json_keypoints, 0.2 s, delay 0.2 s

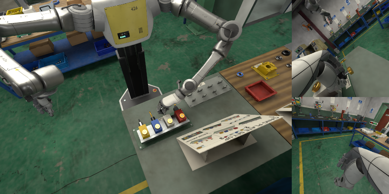R 455 -512 329, 31 -22 -93, -72 -70 -7, 33, tips 15 26 134, 26 75 135, 7 75 135, -11 43 71. L 522 40 73, 9 -30 -95, -6 95 -30, 20, tips 15 -29 134, 26 -65 135, 7 -65 135, -11 -47 60. Base. Camera 904 -131 880, -54 11 -84, 33 94 -9
{"right": {"points": [417.7, -485.2, 439.6, 473.4, -493.6, 330.4, 435.6, -530.3, 326.8], "thumb": [14.5, 26.0, 134.0], "index": [25.6, 75.0, 135.4], "middle": [6.6, 75.0, 135.5], "ring": [-10.8, 43.3, 71.0]}, "left": {"points": [511.7, 75.9, 187.2, 521.1, 59.3, 67.0, 523.5, 21.3, 79.1], "thumb": [15.0, -28.7, 133.9], "index": [26.1, -64.6, 135.2], "middle": [7.4, -64.9, 135.4], "ring": [-10.7, -47.0, 60.1]}, "base": [0.0, 0.0, 0.000]}

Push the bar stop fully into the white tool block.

{"right": {"points": [417.6, -485.4, 439.5, 473.5, -493.8, 330.3, 435.5, -530.7, 326.6], "thumb": [14.5, 25.9, 134.3], "middle": [6.5, 74.8, 135.5], "ring": [-10.5, 43.2, 71.0]}, "left": {"points": [522.1, 76.8, 187.8, 532.0, 53.3, 69.8, 533.5, 29.2, 77.5], "thumb": [17.0, -56.1, 124.8], "index": [23.3, -52.9, 131.2], "middle": [5.4, -51.0, 129.4], "ring": [-10.6, -46.3, 60.2]}, "base": [-0.1, 0.0, 0.000]}
